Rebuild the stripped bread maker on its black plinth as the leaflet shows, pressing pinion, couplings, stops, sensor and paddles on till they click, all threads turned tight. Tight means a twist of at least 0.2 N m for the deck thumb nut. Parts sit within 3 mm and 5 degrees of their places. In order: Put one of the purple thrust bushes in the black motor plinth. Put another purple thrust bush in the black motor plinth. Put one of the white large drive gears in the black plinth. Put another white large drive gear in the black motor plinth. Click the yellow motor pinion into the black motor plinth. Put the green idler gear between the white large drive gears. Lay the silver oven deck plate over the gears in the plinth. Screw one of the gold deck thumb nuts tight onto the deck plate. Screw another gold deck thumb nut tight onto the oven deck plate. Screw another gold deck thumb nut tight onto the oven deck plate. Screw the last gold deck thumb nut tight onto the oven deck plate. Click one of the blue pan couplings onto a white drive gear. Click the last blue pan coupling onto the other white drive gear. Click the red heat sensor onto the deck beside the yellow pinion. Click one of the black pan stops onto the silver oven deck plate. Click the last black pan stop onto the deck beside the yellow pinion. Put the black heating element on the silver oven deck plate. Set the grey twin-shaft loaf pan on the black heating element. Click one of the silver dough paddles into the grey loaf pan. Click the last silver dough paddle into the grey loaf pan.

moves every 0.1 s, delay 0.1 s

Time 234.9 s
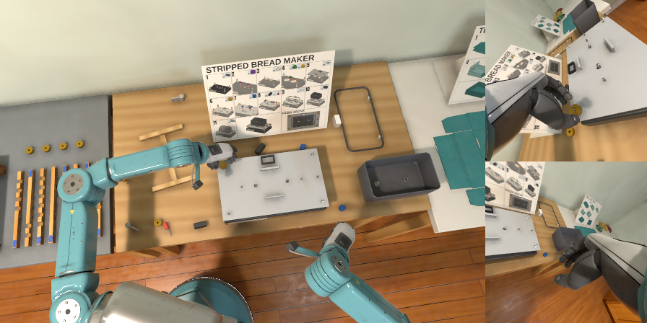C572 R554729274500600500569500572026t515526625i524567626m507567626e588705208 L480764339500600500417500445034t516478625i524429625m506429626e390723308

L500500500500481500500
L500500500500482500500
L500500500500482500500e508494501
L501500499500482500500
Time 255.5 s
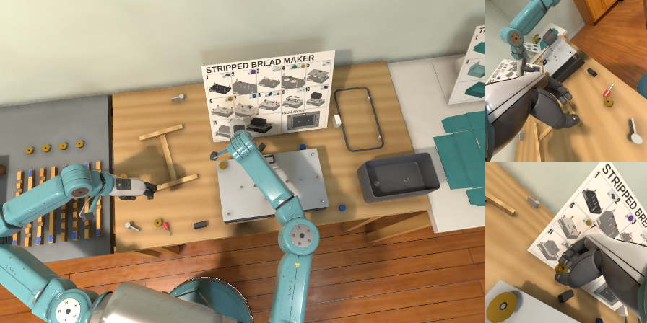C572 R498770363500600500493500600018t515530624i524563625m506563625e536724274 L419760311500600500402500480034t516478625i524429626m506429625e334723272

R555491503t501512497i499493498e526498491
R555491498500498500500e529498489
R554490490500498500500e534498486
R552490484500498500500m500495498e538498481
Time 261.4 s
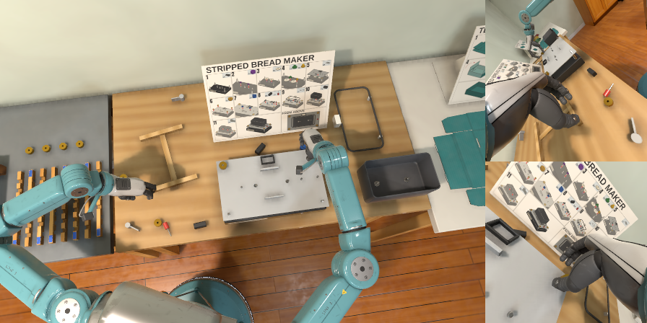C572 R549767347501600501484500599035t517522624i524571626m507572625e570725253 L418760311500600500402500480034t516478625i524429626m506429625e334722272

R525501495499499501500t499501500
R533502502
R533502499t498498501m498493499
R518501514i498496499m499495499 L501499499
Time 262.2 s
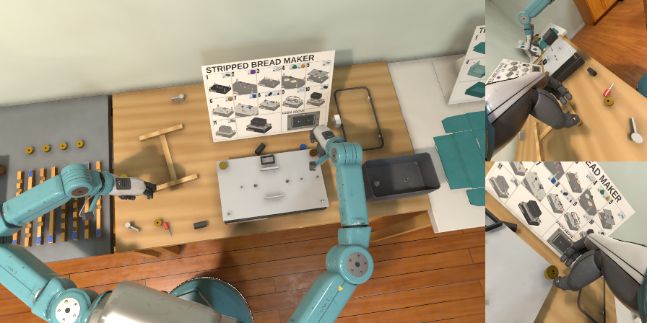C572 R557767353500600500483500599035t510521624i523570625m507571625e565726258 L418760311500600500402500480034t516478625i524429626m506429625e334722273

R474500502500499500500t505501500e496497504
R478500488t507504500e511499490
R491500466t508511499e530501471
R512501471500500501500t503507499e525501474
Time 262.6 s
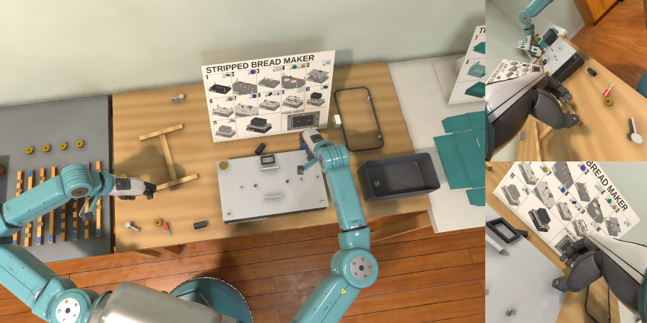C572 R549767347501600500482500598035t516521625i524571626m507571625e570725253 L418760311500600500402500480034t516478625i524429626m506429625e334723272

R524501494500499501500t500501500
R532502504t498499500
R535502499499500500500m498493498
R520501512i499497499m499494498
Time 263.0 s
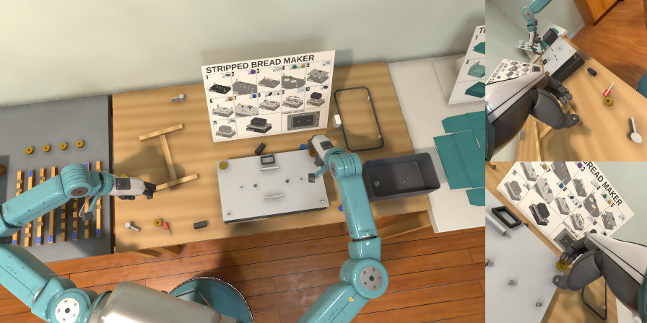C572 R560767346500600501480499598038t515523624i526579627m506572625e572726251 L418760311500600500402500480034t516478625i524429626m506429625e334722272

R499501532i498491498m500499500
R481501527500499499500i499497499
R478501504500499499500m500502501
R478500495m500501500
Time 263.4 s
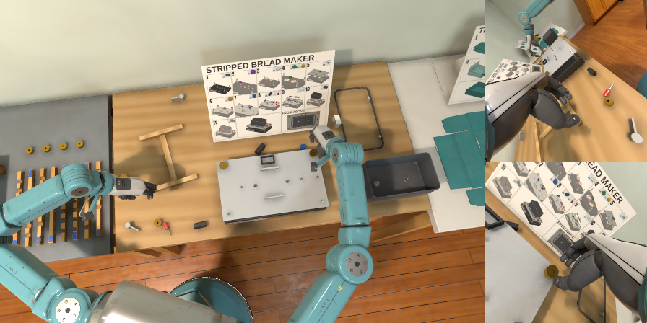C572 R557768353500600500480500598034t511522624i524570625m506571625e564726259 L418760311500600500402500480034t516478625i524429626m506429625e334722273

R473500501t505501500
R478500490500499500500i500501500e510498491
R490500467t508510500e531498470
R512501470t503506500
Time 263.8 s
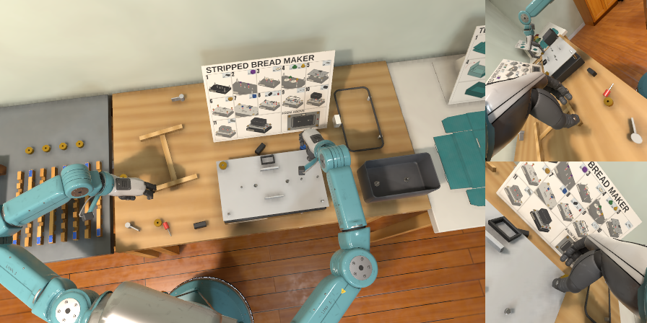C572 R549768347501600500479500598035t516521624i524571625m506571625e570725253 L418760311500600500402500480034t516478625i524429626m506429625e334723272

R523500493500499501500t500501500
R531501505
R535502500m499493499
R522502511m499494499
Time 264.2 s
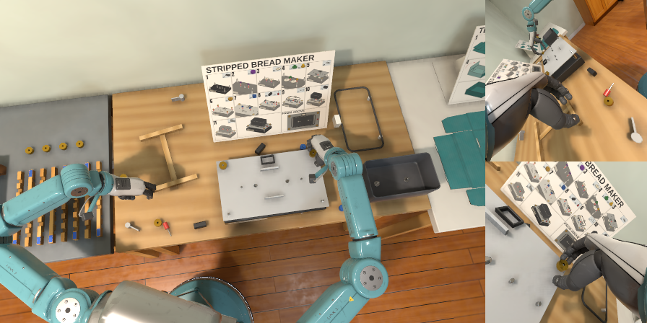C572 R559767346500600501478499597038t516522624i525579626m506572625e572726251 L418760311500600500402500480034t516478625i524429626m506429625e334723272

R500502532499500500500t499500500i499491500m500498500
R481500529m500501500
R477500505i500499500
R479500494
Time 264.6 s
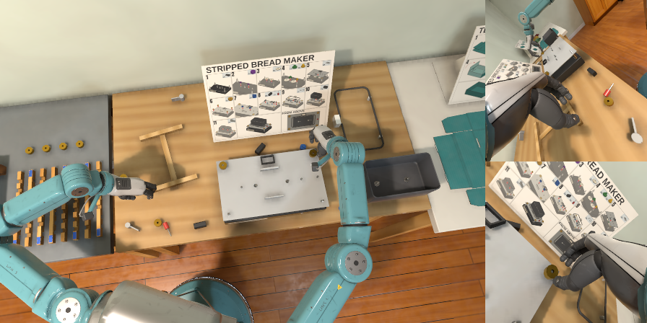C572 R557768353500600500478500597034t511521624i524570626m506571625e564726259 L418760311500600500402500480034t516478625i524429626m506429625e334723273

R474501500501499500500t505501500
R477500491t507503500e509498492
R489500468500499501500t509509500e529498471
R510500469t504507500
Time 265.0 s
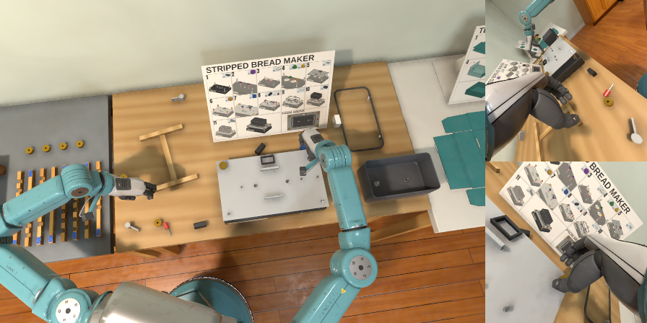C572 R549767347501600500476500597035t516521624i524571625m506572625e570725254 L418760311500600500402500480034t516478625i524429626m506429625e334722272

R523501492t500502500
R530502506499499500500t498500500
R536502501t498499500m499493499
R523501510m499494499
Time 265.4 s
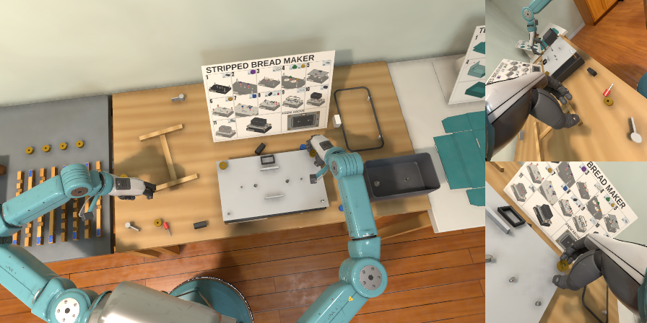C572 R559767346500600500475500597038t516523624i525579626m506572626e571726252 L418760311500600500402500480034t516478625i524429626m506429625e334722272

R502502530i498491499m500498499
R482501530500499500500
R477500507i500499500m500501500
R479499494i500501500
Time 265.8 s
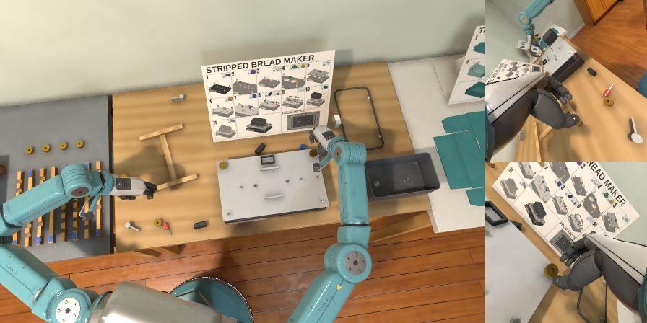C572 R557768354500600500475500597034t512521624i524570625m506570625e563726260 L418760311500600500402500480034t516478625i524429626m506429625e334722273

R474500499
R477500492500499500500t506503500e509497493
R489500470t508509499
R510500468t504508499
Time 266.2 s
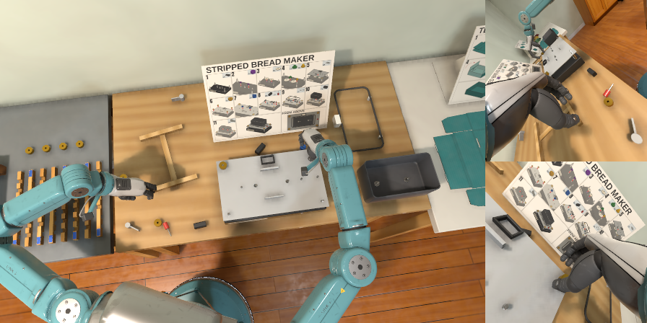C572 R549768348501600500474500596035t516521624i524571625m506571625e569725254 L418760311500600500402500480034t516478625i524429626m506429625e334723272

R522500490t500502500
R528501506499499501500t499499500
R535502503t498499500m499493498
R525502508t499499500m500493499
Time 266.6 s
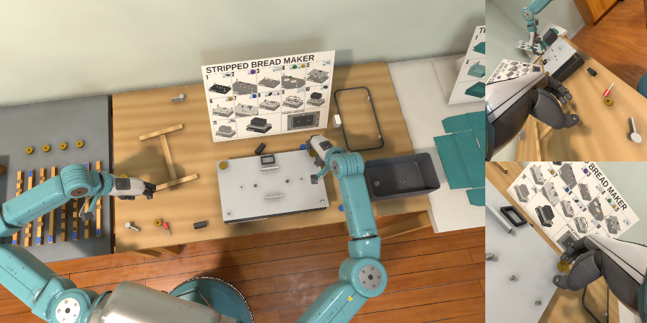C572 R559768346499600500472500596038t516523624i525578626m506572625e571726252 L418760311500600500402500480034t516478625i524429626m506429625e334723272

R504501527i499492499m500498500
R483500531500499499500m500501500
R477500511i500499500
R479500494m500501500
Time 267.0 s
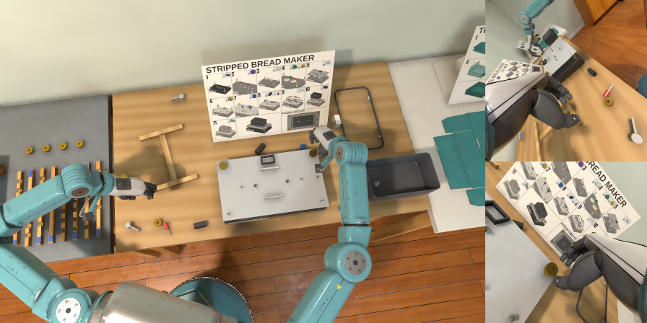C572 R557768354500600500472500596035t512521624i524571625m506571625e562726260 L418760311500600500402500480034t516478625i524429626m506429625e334723273

R475501497e503498497
R476500495500499501500t506502500
R487500474t508507500
R506501466t506510499
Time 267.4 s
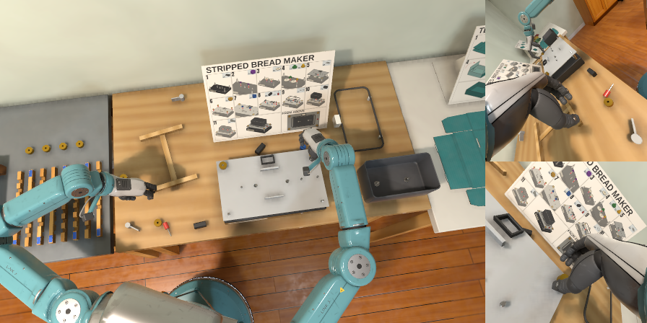C572 R549768349500600500471500596036t515520624i524571625m506571625e568725255 L418760311500600500402500480034t516478625i524429626m506429625e334723272

R521501485t501503500
R527500505500499500500t498500500
R535502505m499494499
R527501506m499493499
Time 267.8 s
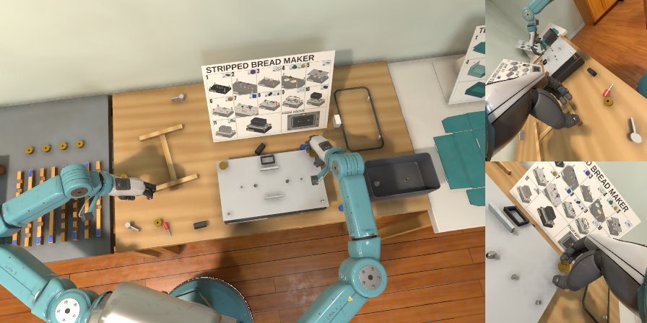C572 R558768346500600501470499595038t516523624i525577626m506573626e571726252 L418760311500600500402500480034t516478625i524429626m506429625e334723272

R508501523499500500500i498493499
R488500535i499492499m500499500
R486500525i500498500m500501500
Ri500501500
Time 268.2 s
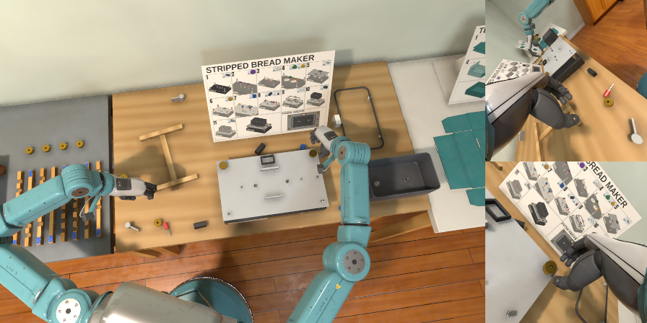C572 R558768356499600499470500595033t515522624i524570625m506570625e559725263 L418760311500600500402500480034t516478625i524429626m506429625e334723273

Ri500501500
hold
hold
hold
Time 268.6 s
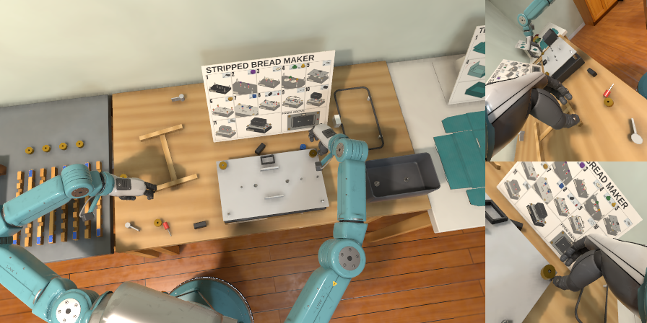C572 R558768356500600500470500595034t515522624i524571625m506571625e558725263 L418760311500600500402500480034t516478625i524429626m506429625e334723272

R493500493
R484500487
R477501491500499500500e513499490
R473500497t505500500
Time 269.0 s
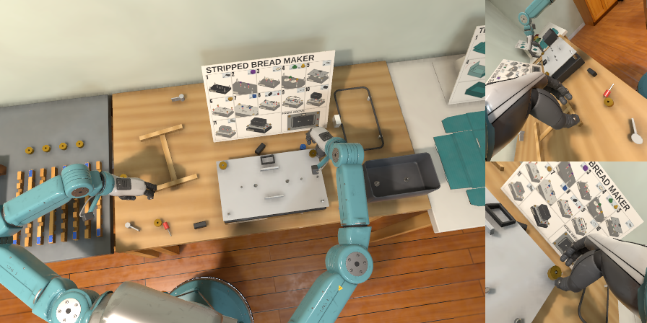C572 R554768352501600500470500595038t509518624i524571625m506571625e564725259 L419759311500600500402500480034t516478625i524429626m506429625e334723273

R482499483t508504500
R498499466t508510500
R517500476500499501500t502505500
R525500500t499501500
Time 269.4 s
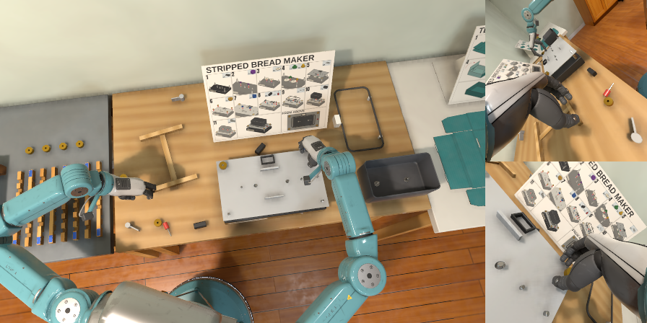C572 R551768344500600501468499595035t517523624i524571625m507576626e572726251 L419759311500600500402500480034t516478625i524429626m506429625e334723272

R533501508
R534502505m499493498
R518501515m500494499
R494501532i498491499m500499500
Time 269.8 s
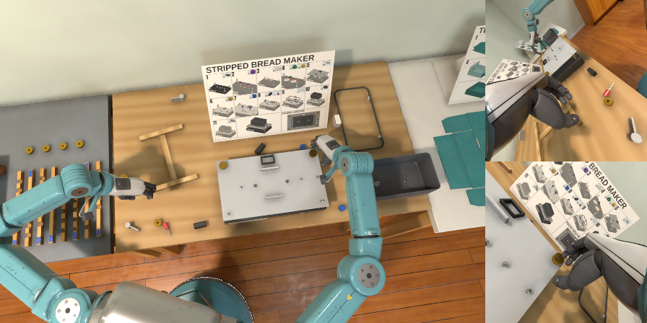C572 R562769348499600500468500595035t516523624i524573625m506571625e568726255 L419759311500600500402500480034t516478625i524429626m506429625e334722273

R478499526500499499500i500497500
R478499502
R480499492i500501500m500501500e513499490
R474500498501499501500e504497497
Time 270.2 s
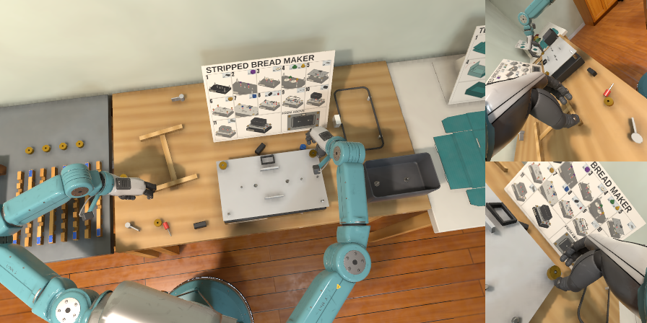C572 R555768352501600500467500595036t511520624i524571625m506571625e564725259 L419759311500600500402500481034t516478625i524429626m506429625e334723273

R478499489t505503500e513499489
R493499468t507509500e532501469
R514500470
R524500495499499501500t500501500
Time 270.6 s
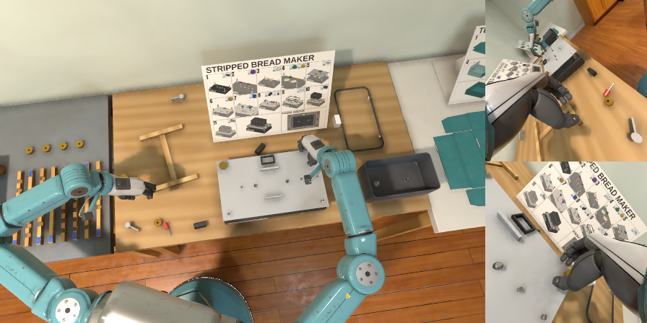C572 R551768344500600501466499594035t517523625i524571625m507575626e572725251 L419759311500600500402500480034t516478625i524429626m506429625e334723272

R529501509499499500500
R535502505m499492499
R518501503m499493499
R489501509i499491500m500498500
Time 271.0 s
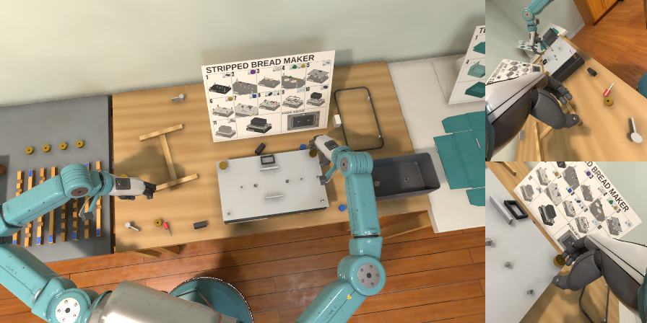C572 R561768346500600501465499594037t516522625i524578626m506570625e570726253 L419759311500600500402500480034t516478625i524429626m506429625e334723272

R476500511i499490499m500501500
R485499506i500492499
Ri500499500
Ri500502500
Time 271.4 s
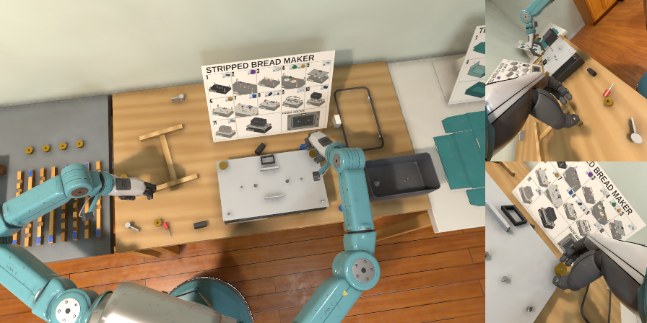C572 R555768349500600500465500594033t516522625i523568625m506571625e567726256 L419759311500600500402500480034t516478625i524429626m506429625e334723273

hold
hold
hold
hold
R500500500500497500500
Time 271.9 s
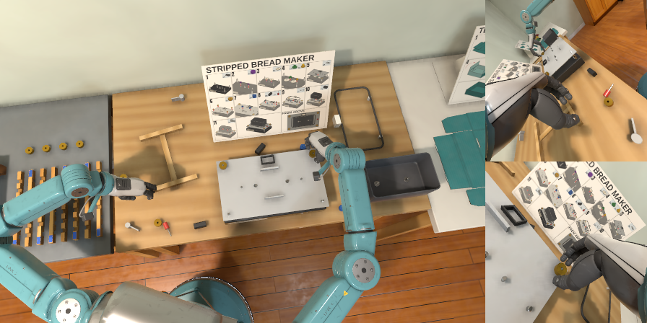C572 R555768349500600500465500594034t516522625i523571625m506571625e567726256 L419759311500600500402500480034t516478625i524429626m506429625e334723272

R499501500500493500500
R499501500500490500500
R499501500500489500500
R499500500500492500500
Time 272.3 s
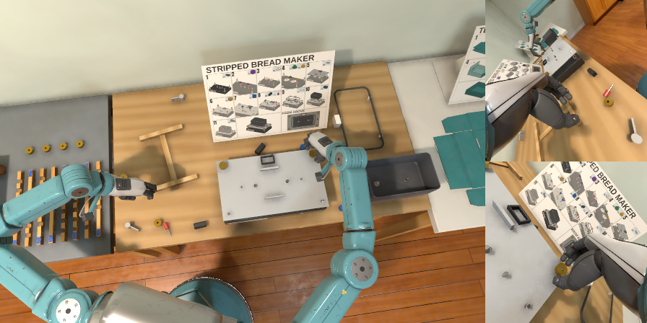C572 R555769349500600500455500590034t516522625i523571625m506571625e565726258 L419759311500600500402500480034t516478625i524429626m506429625e334723272

R499501500
R500502500
R501502500
R501502500
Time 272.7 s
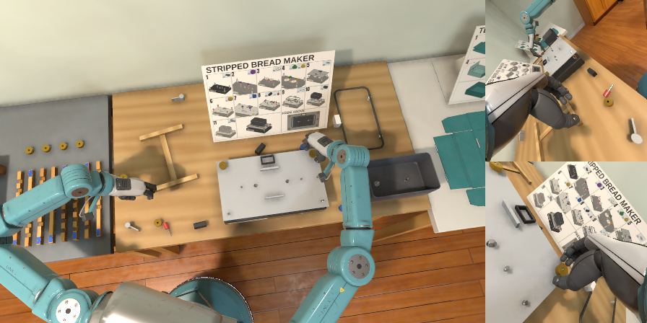C572 R555769349500600500451500587034t516522625i523571625m506571625e564727259 L419759311500600500402500480034t516478625i524429626m506429625e334723272

R500502500
hold
R500500500t499500500
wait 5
Rt500501500m500499500
R500499500499501500500t500505500i500496500m500495500
hold
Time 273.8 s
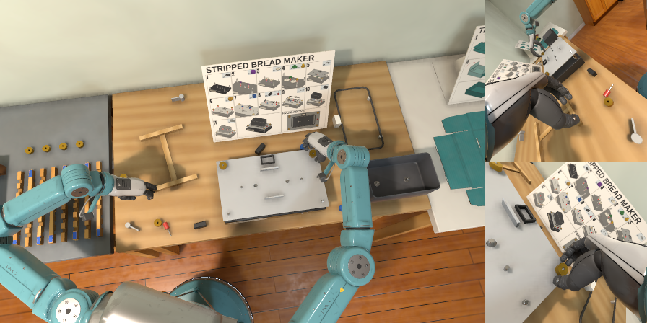C572 R555769349500600500451500587033t515523624i523571625m506571625e564727259 L419759311500600500402500480034t516478625i524429626m506429625e334723272

R500500500t500505500m500495500
Rt500505500i500496500m500495500
R500500500500501500500t500505500i500496500m500495500
R500500500500507500500t500499500m500495500
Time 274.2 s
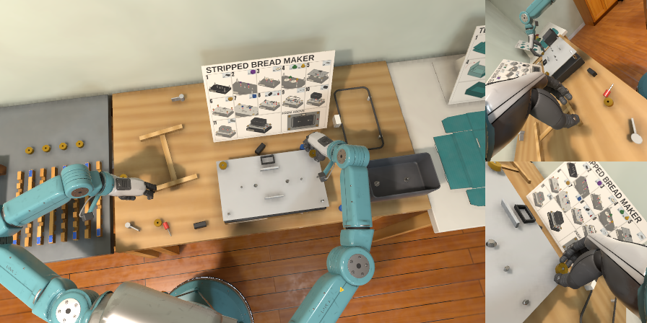C572 R555769349500600499452501588022t515528625i523566625m506564626e564727259 L419759311500600500402500480034t516478625i524429626m506429625e334723272

R500500500501514500500i500496500m500499499
R500500500501518500500t501508498i500498500m500497499
R500500500500519501500t502521494i499494498m500492497
R500500500500518500500t504531488i498489495m499487494
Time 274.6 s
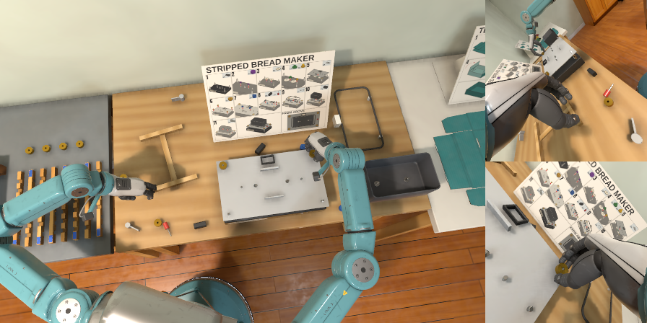C572 R555769349500600500471500596019t515529624i524563625m506562625e568726255 L419759311500600500402500480034t516478625i524429626m506429625e334723272

R499499500500518500500t505532487i498487495m499486493
R499499501500518500500m499486493
R500499501500519500500i498487496
R500499501501519500500
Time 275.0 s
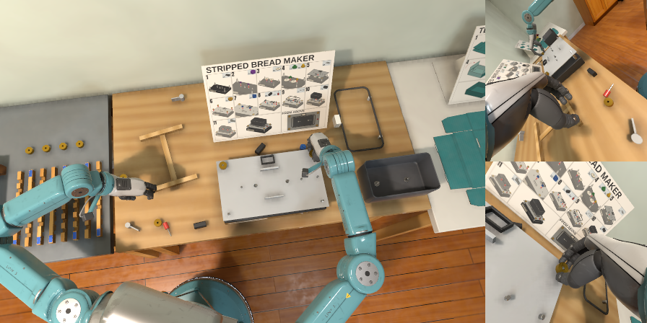C572 R555769349500600500497500600016t513531624i524563625m506561625e569725254 L419759311500600500402500480034t516478625i524429626m506429625e334723272

R500499501501519500500e499493501
R500499501500519500500
R500499501500519500500
R500499501500519500500
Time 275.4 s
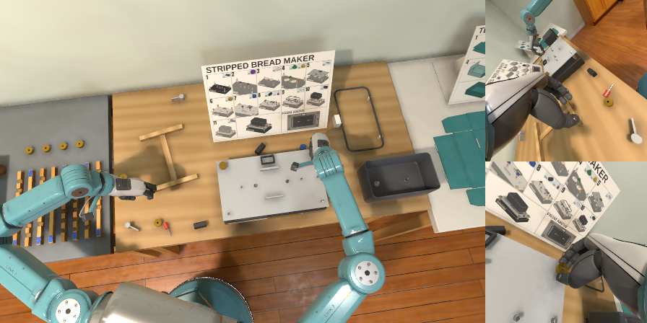C572 R555769349500600500524500597016t512531624i524562625m506561625e568723255 L418759311500600500402500480034t516478625i524429626m506429625e334722272

R500499501500518500500t509531487
R500499501500519500500
R500499501500519500500
R500499501500519500500
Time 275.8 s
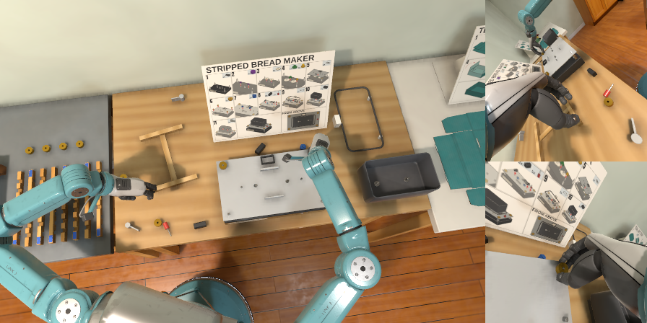C572 R555769349500600500549500587016t512531624i524562625m506561625e566722258 L419759311500600500402500480034t516478625i524429626m506429625e334722272

R500499501500519500500
R500499501500519500500t510531487e487495511
R500499501500518500500
R500499501500512500500
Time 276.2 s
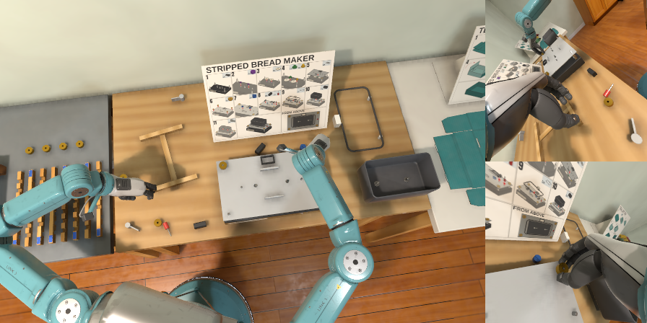C572 R555769349499600501570500572016t511531624i524562625m506562625e561721261 L419759311500600500402500480034t516478625i524429626m506429625e334722272

hold
Rt513531487i498488495m499485493
hold
hold
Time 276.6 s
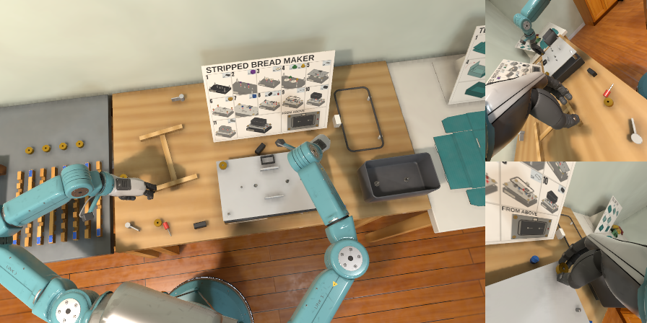C572 R555769349500600501575500567016t511531624i524561624m506562625e560721262 L419759311500600500402500480034t516478625i524429626m506429625e334722272

R500499501499493500500t507517495i499494498m500492497
R500499501500486500500t499500500i500500501m501500500
R500499501500489500500t499499500i500501500m500501500
Rt499499500i500501500m500502500
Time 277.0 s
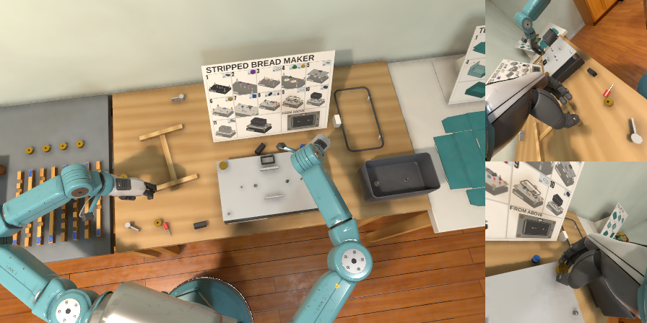C572 R555769349500600501565500576019t511529624i524563625m506563625e563721260 L419759311500600500402500480034t516478625i524429626m506429625e334722272

Rt500499500i500502500m500502500
Rt500499499i500503500m500503500
Rt502493499i500508500m500508500
Rt504492500i500506500m500507500
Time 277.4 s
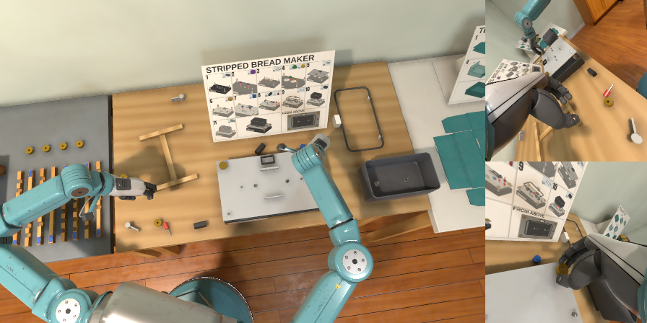C572 R555769349500600500565500576026t511526624i524566625m506567625e562721260 L419759311500600500402500480034t516478625i524429626m506429625e334722272

Rt504495500
Rt503499500i500502500m500501500
Rt501501500
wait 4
R501500500500497500500
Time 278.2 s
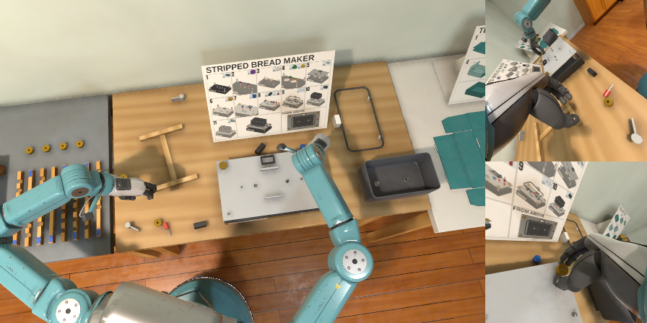C572 R555769349500600500565500576035t515522624i524571625m506571625e562721260 L419759311500600500402500480034t516478625i524429626m506429625e334722272

R501500500500494500500
R500500499500490500500
R499500500500487500500
R500500500500485500500
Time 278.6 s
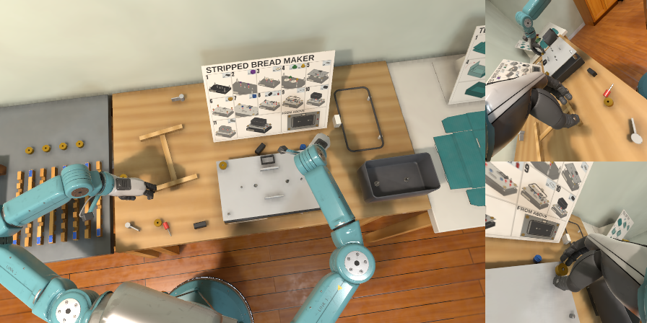C572 R555769349500600500556500583035t515522624i524571625m506571625e565722258 L419759311500600500402500480034t516478625i524429626m506429625e334722272

R500500500500483500500
R500500500500482500500
R501500500500483500500e507499493
R500500500500483500500
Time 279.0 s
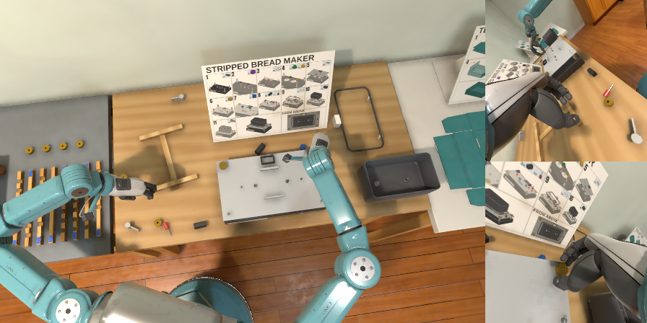C572 R555769349500600500534500594035t515522624i524571625m506571625e568723255 L419759311500600500402500480034t516478625i524429626m506429625e334723272

R500500500500483500500
R500500499500482501500
R500500500500483501500
R501500500500484500500
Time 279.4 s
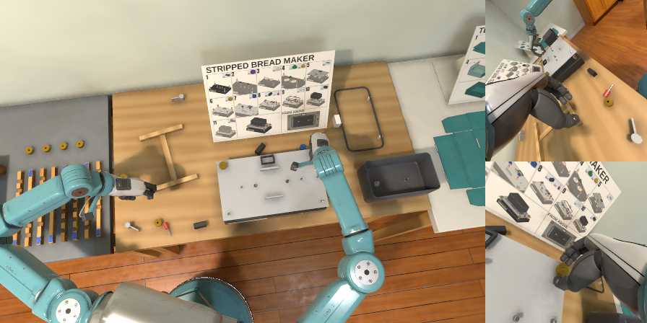C572 R555769349500600500510500600035t515522624i524571625m506571625e569724254 L419759311500600500402500480034t516478625i524429626m506429625e334723272

R500500500500485500500
R500500500500489500500
R500500500500493500500
R500500500500496500500
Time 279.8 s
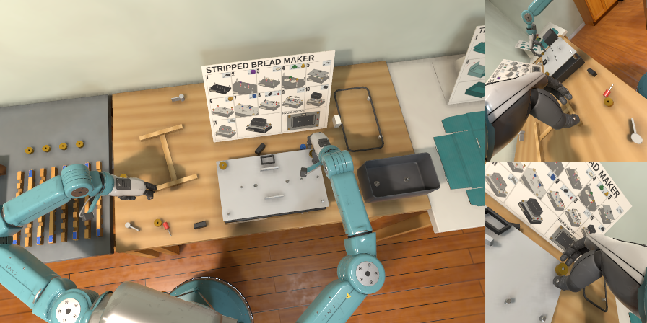C572 R555769349500600500491500600035t515522624i524571625m506571625e569725254 L419759311500600500402500480034t516478625i524429626m506429625e334723272

hold
hold
Rt500502500i500498500m500497500
R499500500500501500500t500504500i500496500m500495500
Rm500495500
